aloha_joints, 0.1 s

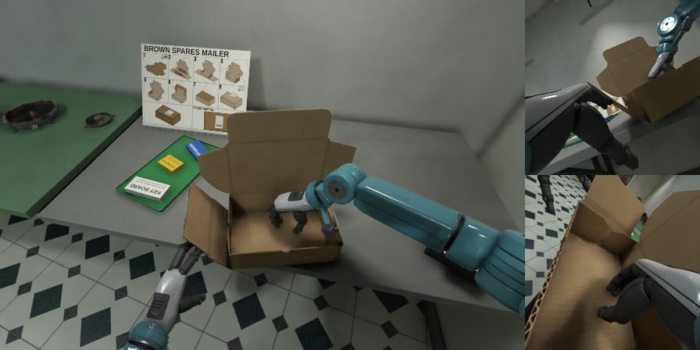R joints 58 27 -69 79 70 -50 -22, 523 -65 818, 0 0 -100, 44 90 0, 33, tips 15 22 125, 21 71 126, 4 70 125. L joints 2 44 -58 114 -83 -48 123, 390 135 839, 70 -33 -63, -67 -3 -74, 96, tips 15 12 123, 20 -104 125, 4 -106 125. Torso joints 321. Base. Head 0 45. Camera 142 0 1380, 71 0 -70, 0 -100 0
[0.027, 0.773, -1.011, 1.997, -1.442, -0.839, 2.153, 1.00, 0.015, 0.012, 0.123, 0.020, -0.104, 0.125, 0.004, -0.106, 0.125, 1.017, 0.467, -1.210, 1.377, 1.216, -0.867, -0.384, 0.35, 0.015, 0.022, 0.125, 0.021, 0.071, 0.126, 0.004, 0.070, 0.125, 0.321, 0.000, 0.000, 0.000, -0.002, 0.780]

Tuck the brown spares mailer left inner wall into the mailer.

[0.050, 0.746, -1.007, 2.096, -1.329, -0.871, 2.046, 1.00, 0.015, 0.012, 0.123, 0.021, -0.106, 0.124, 0.005, -0.107, 0.125, 0.995, 0.461, -1.215, 1.348, 1.222, -0.840, -0.417, 0.19, 0.014, 0.030, 0.124, 0.020, 0.073, 0.126, 0.004, 0.070, 0.125, 0.319, 0.000, 0.000, 0.000, 0.000, 0.780]
